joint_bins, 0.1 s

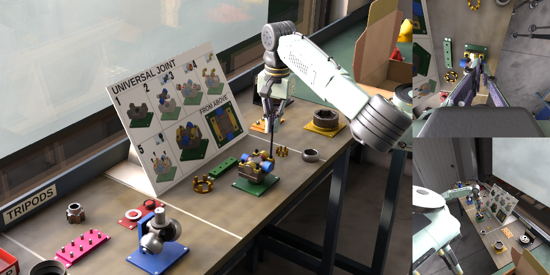R joints -73 114 64 117 -124 -99 54, 587 33 173, 0 0 -100, -96 29 0, 4. Torso joints 619. Base. Camera 497 1368 876, 17 -86 -49, -98 -20 0

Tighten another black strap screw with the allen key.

129 127 128 127 129 127 88 0 128 128 128 128
